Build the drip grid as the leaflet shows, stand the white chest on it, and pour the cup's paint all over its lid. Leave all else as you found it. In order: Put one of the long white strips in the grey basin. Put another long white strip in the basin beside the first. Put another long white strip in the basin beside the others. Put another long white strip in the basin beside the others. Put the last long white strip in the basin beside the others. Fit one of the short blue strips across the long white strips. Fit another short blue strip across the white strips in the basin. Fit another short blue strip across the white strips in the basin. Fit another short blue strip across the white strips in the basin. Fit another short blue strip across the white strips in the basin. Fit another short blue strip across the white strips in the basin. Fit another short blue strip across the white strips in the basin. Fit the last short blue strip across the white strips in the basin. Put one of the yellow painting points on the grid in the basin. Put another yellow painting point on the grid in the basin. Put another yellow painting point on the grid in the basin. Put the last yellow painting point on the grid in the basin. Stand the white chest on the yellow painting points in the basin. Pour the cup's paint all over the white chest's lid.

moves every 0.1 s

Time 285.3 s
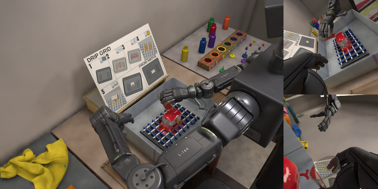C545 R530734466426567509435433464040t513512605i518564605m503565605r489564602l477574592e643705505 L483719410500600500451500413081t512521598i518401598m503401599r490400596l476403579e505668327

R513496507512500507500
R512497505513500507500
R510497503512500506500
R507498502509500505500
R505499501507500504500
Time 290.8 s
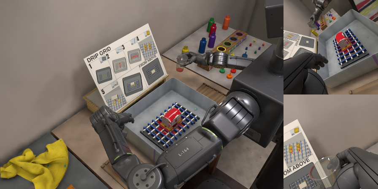C545 R553720528408534480479500598040t513512605i518564605m503565605r489564602l477574592e670707494 L483719411500600500451500413081t512521598i518401598m503401599r490400596l476403579e505668327

R519503534500525500500
R521504534500525501500e488525470
R522505533501525500500
R523506533501525500500
R522506532500525500500
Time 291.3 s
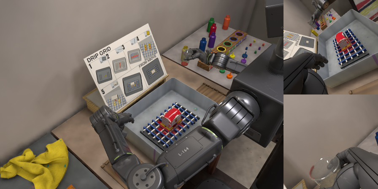C545 R562722544407535514514500599040t513512605i518564605m503565605r489564602l477574592e666717482 L483719411500600500451500413081t512521598i518401598m503401599r490400596l476403579e505668327

R520508530500524501500
R517510527500524500500e469520476
R514516525500522500500e467517479
R510521523500519499500e467514484
R505529522500514498500e469510489
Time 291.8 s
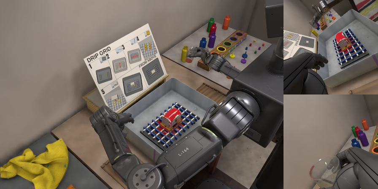C545 R570727557417535543546500589040t513512605i518564605m503565605r489564602l477574592e654725472 L483719410500600500451500413081t512521598i518401598m503401599r490400596l476403579e505668327

R500537520499510497500e471506494
R496544517499507496500e471504496
R493546513498505496500
R492542509499504497500
R493536506499503497500
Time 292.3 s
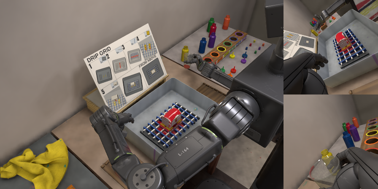C545 R568745565424540551555499583040t513512605i518564605m503565605r489564602l477574592e642727470 L483719411500600500451500413081t512521598i518401598m503401599r490400596l476403579e505668327

R495527503
R498519502499501499500
R500514501
R501512500
R501508499
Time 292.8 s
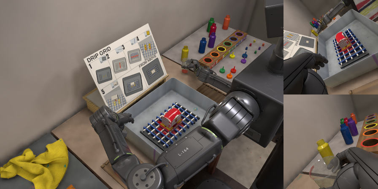C545 R567755566425541552557499582040t513512605i518564605m503565605r489564602l477574592e636727469 L483719410500600500451500413081t512521598i518401598m503401599r490400596l476403579e505668327

hold
hold
hold
Rt500510499i500495500
Rt500503500i500498500m500499500r500499500
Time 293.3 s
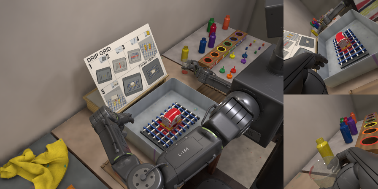C545 R567756565425541552557499582040t513512605i518564605m503565605r489564602l477574592e636727469 L483719410500600500451500413081t512521598i518401598m503401599r490400596l476403579e505668327

Rt500499500i500501500m500501500r500501500l500501500
Rt500499500m500502500r500502500
Rt500499500i500502500m500502500r500503500
Rt500498500i500503500m500503500r500503500l500502499
Rt500495500i500507500m500506500r500507500l500505498
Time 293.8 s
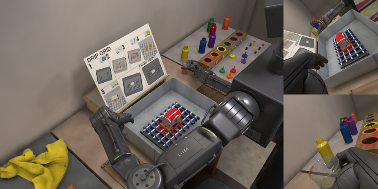C545 R567756565425541552557499582045t513509605i518566605m503568605r489567602l477575592e636727469 L483719410500600500451500413081t512521598i518401598m503401599r490400596l476403579e505668327

Rt500490500i500511500m500511500r500512500l500509496
Rt499488500i500513500m500512500r500513500l500510496
Rl500506497
Rr500505500l500502499
Rl500498501
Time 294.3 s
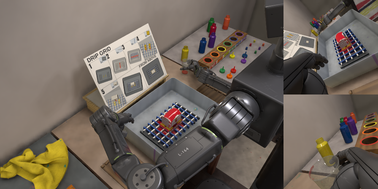C545 R567756565425541552557499582071t512497605i518581605m503581605r489581602l477585587e636727469 L483719410500600500451500413081t512521598i518401598m503401599r490400596l476403579e505668327

R502499500t500497500i499504500m500504500r500504500l500500501
R507496496t500497500i499505500m500505500r500504500
R514492492l500501499e519502496
R522488486i500501500
R527484483t500497499i500502500m500503500r500503500l499504498
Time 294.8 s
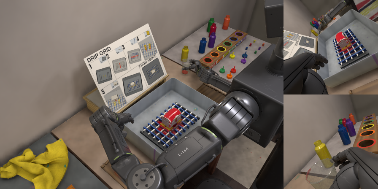C545 R570754563425541552557499582080t512494604i517586605m503586605r489586602l477583588e641728467 L483719410500600500451500413081t512521598i518401598m503401599r490400596l476403579e505668327

R528478482t500496499i500503499m500504500r500504500l499505497
R527472483
R525464485e535495496
R522460486e533493499
R518462488e528493502
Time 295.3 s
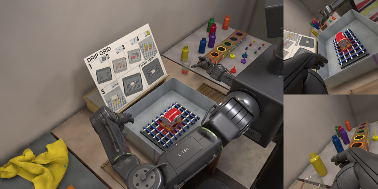C545 R581741556425542552557499582081t512490603i517588605m503589606r489590602l477585587e656727463 L483719410500600500451500413081t512521598i518401598m503401599r490400596l476403579e505668327

R514470490
R509482494
hold
hold
hold
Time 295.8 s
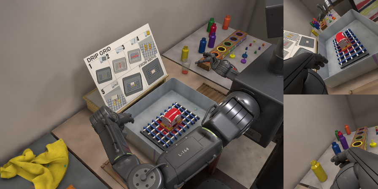C545 R585733553425542552557499582081t512490603i517588605m503589606r489590602l477585587e661726463 L483719410500600500451500413081t512521598i518401598m503401599r490400596l476403579e505668327

hold
hold
hold
hold
hold
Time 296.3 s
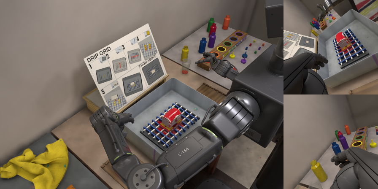C545 R585733553425541552557499582081t512490603i517588605m503589606r489590602l477585587e661726463 L483719410500600500451500413081t512521598i518401598m503401599r490400596l476403579e505668327

hold
hold
hold
hold
hold
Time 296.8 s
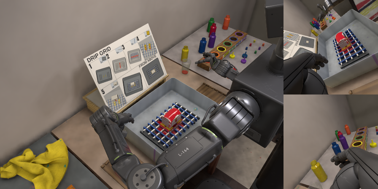C545 R585733553425541552557499582081t512490603i517588605m503589606r489590602l477585587e661726463 L483719410500600500451500413081t512521598i518401598m503401599r490400596l476403579e505668327

hold
hold
hold
hold
hold
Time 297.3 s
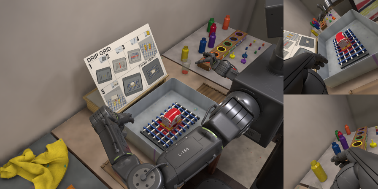C545 R585733553425541552557499582081t512490603i517588605m503589606r489590602l477585587e661726463 L483719410500600500451500413081t512521598i518401598m503401599r490400596l476403579e505668327

done
